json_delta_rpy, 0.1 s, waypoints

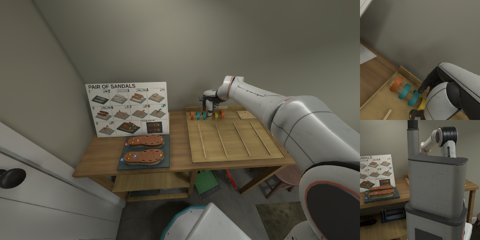R 510 467 886, 1 3 -100, 65 76 3, 29, tips 21 31 177, 21 102 178, 9 62 105, -14 57 94, -30 56 85. Base. Head 43 46. Camera 0 213 1386, 51 47 -72, 68 -73 0

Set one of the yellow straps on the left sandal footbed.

{"arm": {"position": {"x": 51.4, "y": -1.6, "z": -12.6}, "rotation": {"roll": 0.0, "pitch": -1.2, "yaw": -2.3}, "thumb": {"thumb_x": 0.0, "thumb_y": -0.4, "thumb_z": 0.0}, "index": {"index_x": -0.4, "index_y": 0.3, "index_z": 0.0}, "middle": {"middle_x": -0.1, "middle_y": 0.0, "middle_z": 0.1}, "ring": {"ring_x": 0.0, "ring_y": 0.0, "ring_z": 0.1}, "little": {"little_x": 0.2, "little_y": 0.0, "little_z": 0.1}}, "base": {"forward": 0.0, "left": -0.2, "turn_left": 0.0}, "head": {"pan": -0.3, "tilt": 0.0}}
